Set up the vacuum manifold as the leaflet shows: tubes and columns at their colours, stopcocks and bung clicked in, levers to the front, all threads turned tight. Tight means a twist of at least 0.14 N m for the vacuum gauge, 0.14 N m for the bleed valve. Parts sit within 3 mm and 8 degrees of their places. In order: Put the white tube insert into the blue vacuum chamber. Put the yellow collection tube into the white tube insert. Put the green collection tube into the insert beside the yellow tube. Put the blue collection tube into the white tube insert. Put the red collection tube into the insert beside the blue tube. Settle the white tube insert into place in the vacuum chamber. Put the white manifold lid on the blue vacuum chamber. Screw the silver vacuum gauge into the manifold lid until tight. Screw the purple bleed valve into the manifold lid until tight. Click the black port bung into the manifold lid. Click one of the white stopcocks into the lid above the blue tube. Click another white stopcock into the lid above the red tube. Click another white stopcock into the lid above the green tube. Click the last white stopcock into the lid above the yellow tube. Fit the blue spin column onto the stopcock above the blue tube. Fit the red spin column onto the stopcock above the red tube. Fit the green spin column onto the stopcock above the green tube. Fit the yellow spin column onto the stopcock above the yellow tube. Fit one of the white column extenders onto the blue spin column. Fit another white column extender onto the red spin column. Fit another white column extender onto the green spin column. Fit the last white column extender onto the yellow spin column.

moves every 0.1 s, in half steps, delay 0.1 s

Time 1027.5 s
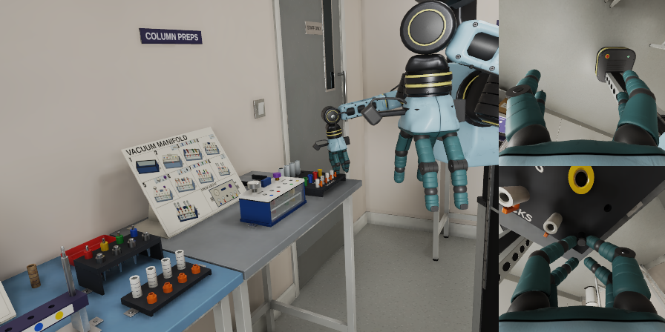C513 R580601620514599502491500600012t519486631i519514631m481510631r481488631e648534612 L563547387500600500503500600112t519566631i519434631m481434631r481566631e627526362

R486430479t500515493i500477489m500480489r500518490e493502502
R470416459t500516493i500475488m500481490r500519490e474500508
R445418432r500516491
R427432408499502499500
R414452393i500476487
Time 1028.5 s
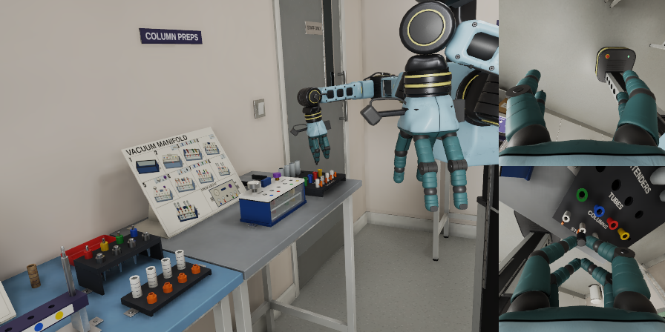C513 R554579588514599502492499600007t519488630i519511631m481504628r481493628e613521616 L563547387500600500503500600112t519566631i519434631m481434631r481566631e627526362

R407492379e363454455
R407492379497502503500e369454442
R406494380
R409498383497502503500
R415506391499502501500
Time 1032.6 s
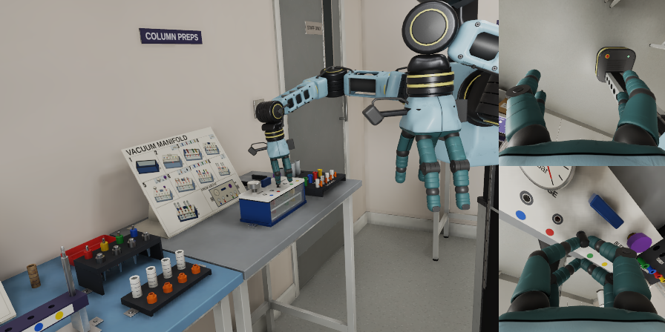C513 R520585547512599504494497600006t518491627i519514631m481503628r481493628e571514591 L564547387500600500503500600112t519566631i519434631m481434631r481566631e627526362

R503500500500500497500t500515494i500468482m500479487r500522487
R503500500t500514494i500470483m500481488r500520488
Ri500471485r500519489
Rt500514494i500472485m500482489
Ri500473486m500483489r500518490
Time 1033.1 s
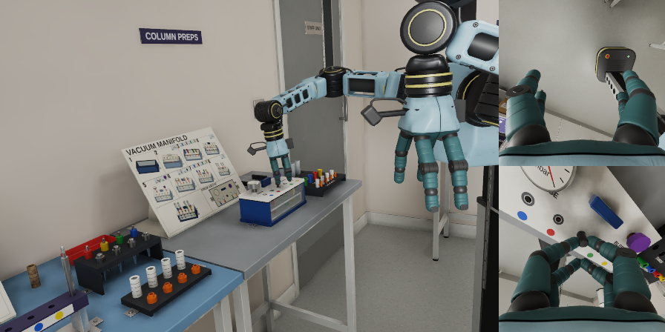C513 R519584547514599504494497600007t518490629i519514631m481503628r481493628e571514591 L563547386500600500503500600112t519566631i519434631m481434631r481566631e627526362

Rt500513494m500483490r500517490
R501500501m500484490
R503496500503500500500i500474487r500517491
R503496497515500498500
R505496494530500497500
R505496494528500496500
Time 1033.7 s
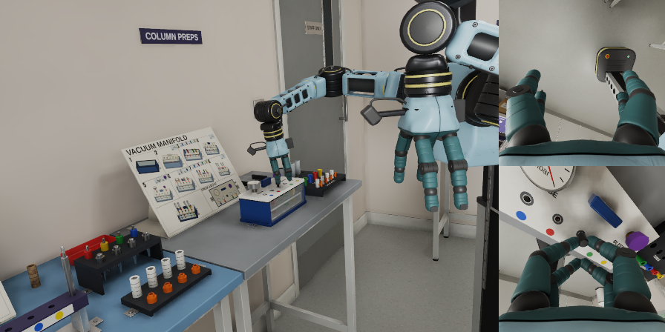C513 R520584547515598511494490599007t518490629i519514631m481504628r481493629e569513588 L563547387500600500503500600112t519566631i519434631m481434631r481566631e627526362

R504498496
hold
hold
hold
hold
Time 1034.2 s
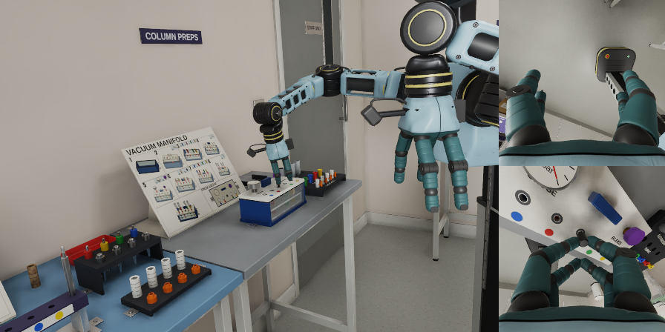C513 R520584546516597518494482598007t518490629i519514631m481504628r481493629e567512585 L563547387500600500503500600112t519566631i519434631m481434631r481566631e627526362

hold
R501500501i500475488m500484491r500516491
R503502503
hold
R503500503
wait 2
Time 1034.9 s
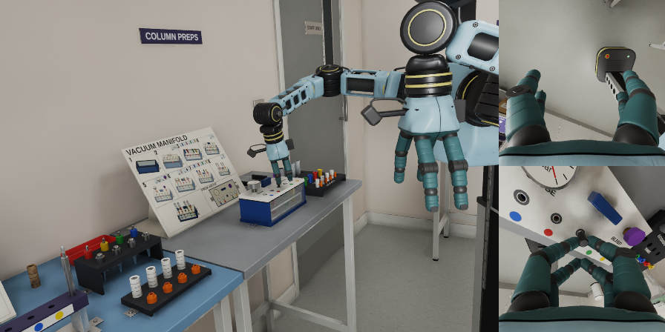C513 R520584546516597518494482598007t518490629i519514632m481504628r481493629e567513585 L563547387500600500503500600112t519566631i519434631m481434631r481566631e627526362

R501500501500500503500
hold
R501502501
R501504501499500501500
R501506501
R503506503
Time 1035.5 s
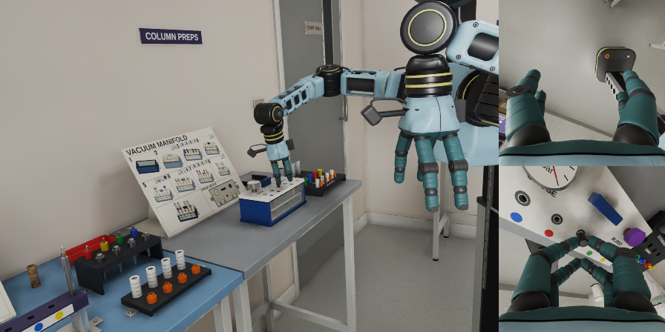C513 R520585546515597518494482598007t518490629i519514632m481504628r481493629e567513586 L563547386500600500503500600112t519566631i519434631m481434631r481566631e627526362

Rt500514493e498494496
R503504503
hold
hold
hold
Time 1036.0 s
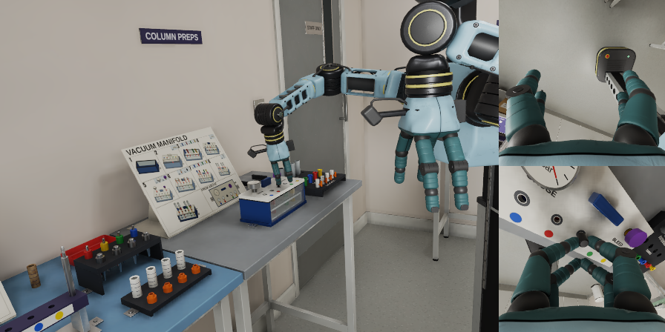C513 R520585546514597518494482598007t518491628i519514632m481504628r481493629e567512585 L563547386500600500503500600112t519566631i519434631m481434631r481566631e627526362

R503504503t500518490i500469483m500478485r500522486
R501508501t500519490i500467482m500477484r500524485
R501510501
R501512501i500467481
R503514503
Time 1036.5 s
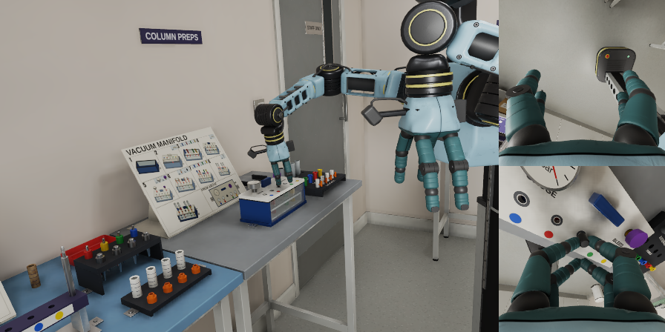C513 R520585546514597518494482598007t518492628i519514632m481503628r481493628e567512585 L564547386500600500503500600112t519566631i519434631m481434631r481566631e627526362

R503516503
hold
R501514501
hold
hold
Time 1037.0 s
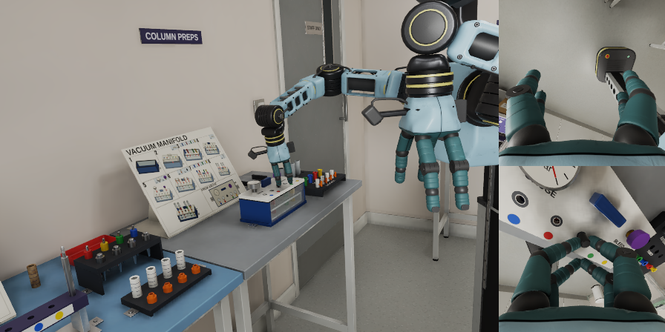C513 R520587546514597518494482598006t518493627i519515632m481503628r481493628e567513585 L563547386500600500503500600112t519566631i519434631m481434631r481566631e627526362

hold
R503506503
hold
Rt500513494i499473487m500482489r500519489
R503504503t500504498i500490497m500494497r500507497
Rt500499500i500501500m500501500r500499500
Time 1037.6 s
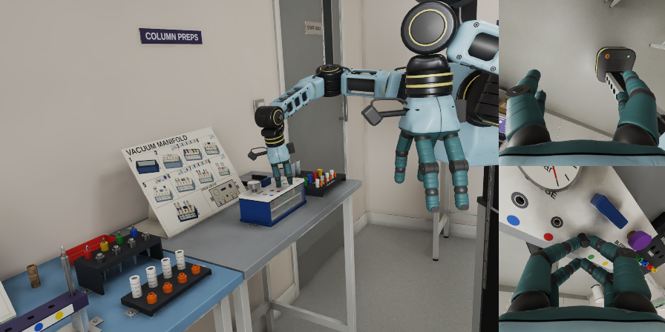C513 R520587546514597518494482598007t518492627i519515632m481503628r481493628e567513585 L563547386500600500503500600112t519566631i519434631m481434631r481566631e627526362

Rt500497500i500503500m500503500r500497500
Rt500495500i500505499m500504500r500495500
Rt500490502i500505499m500511501r500492501
R503496503t500487504i500503499m500512502r500492502
R503476503t501486505i500500499m500510502r500493502
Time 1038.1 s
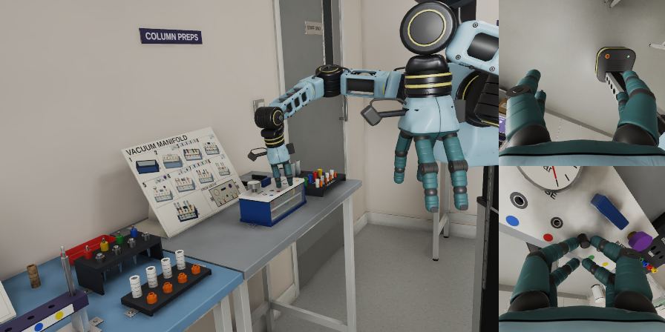C513 R520587546514597518494483598018t518487627i519521632m481511629r481486629e567513585 L563547387500600500503500600112t519566631i519434631m481434631r481566631e627526362

R504452504t501486504
R517420520497504500500m500503501
R536398541496510499500t500503500r500498500
R563404573494514500500t500506499
R585422600493516499500t500506499m500501500
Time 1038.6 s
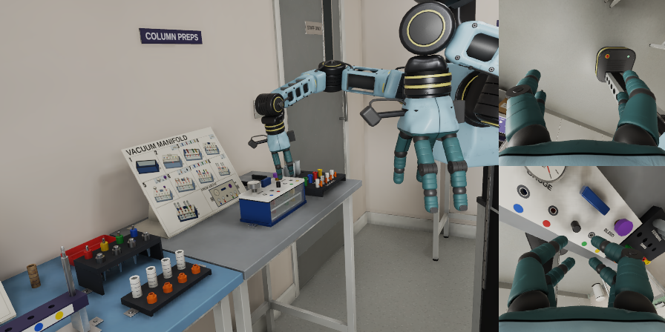C513 R523573550515598516498484599029t519475632i519521631m481519631r481481631e575507593 L563547386500600501503499600112t519566631i519434631m481434631r481566631e627526362

R598450618493518499500
R603472625493520499500
R607488626493518499500
R607496626493518499500
R607504626494516497500
